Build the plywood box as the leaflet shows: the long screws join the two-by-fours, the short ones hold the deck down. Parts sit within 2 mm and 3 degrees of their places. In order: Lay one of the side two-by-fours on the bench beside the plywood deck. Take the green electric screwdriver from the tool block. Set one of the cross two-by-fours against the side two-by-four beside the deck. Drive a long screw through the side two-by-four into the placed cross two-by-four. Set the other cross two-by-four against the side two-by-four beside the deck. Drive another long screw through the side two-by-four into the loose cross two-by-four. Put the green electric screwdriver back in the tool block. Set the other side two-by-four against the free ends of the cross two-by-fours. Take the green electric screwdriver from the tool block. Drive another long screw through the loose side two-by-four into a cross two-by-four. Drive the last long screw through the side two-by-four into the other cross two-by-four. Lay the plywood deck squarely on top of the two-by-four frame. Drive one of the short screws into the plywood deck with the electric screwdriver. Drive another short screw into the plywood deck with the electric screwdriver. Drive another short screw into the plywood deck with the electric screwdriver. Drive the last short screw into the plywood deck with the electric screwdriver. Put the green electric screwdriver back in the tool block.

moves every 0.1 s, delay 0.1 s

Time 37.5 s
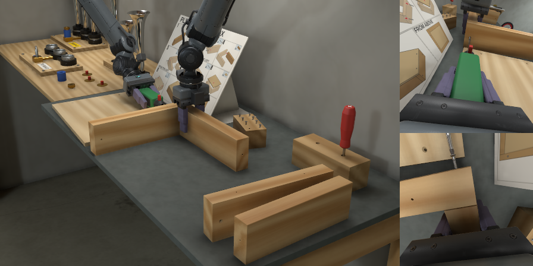C523 R488642595500600499585500552042e513523545 L457641645549534420415500447046e392545692

R495499508 L507498489
L507498489
R494499508500500500500 L507499488
L507499488
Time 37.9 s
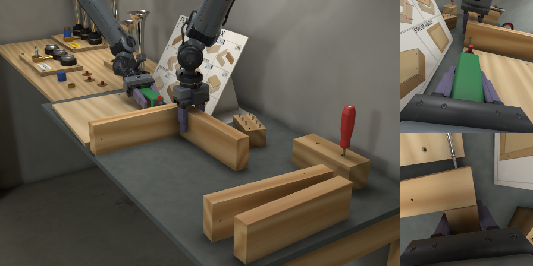C523 R488642595501600499585500552042e513523545 L457641645550534420415500447046e392546691

hold
L507498488
hold
L507499489
